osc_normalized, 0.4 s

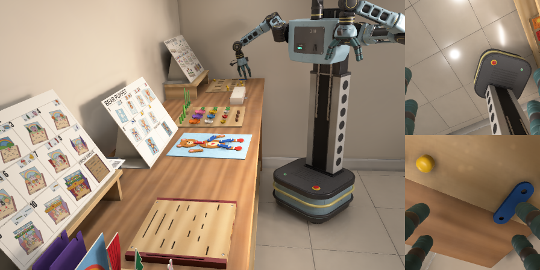R 1 -630 829, -21 12 -97, -36 -93 -3, 81, tips 19 -48 131, 19 49 131, -19 49 131, -19 -50 131. L 342 355 1086, 0 0 -100, 24 -97 0, 112, tips 19 66 131, 19 -66 131, -19 -66 131, -19 66 131. Base. Camera 1698 1178 1343, -53 -76 -37, -80 60 -7

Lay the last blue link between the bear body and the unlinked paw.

[-0.030, -0.088, -0.003, -0.063, -0.098, -0.219, 0.29, 0.000, 0.106, -0.119, 0.000, -0.102, -0.117, 0.000, -0.105, -0.117, 0.000, 0.103, -0.123, 0.000, 0.000, 0.000, 0.000, 0.000, 0.000, -1.00, 0.000, 0.000, 0.000, 0.000, 0.000, 0.000, 0.000, 0.000, 0.000, 0.000, 0.000, 0.000, 0.000, 0.000, 0.000]
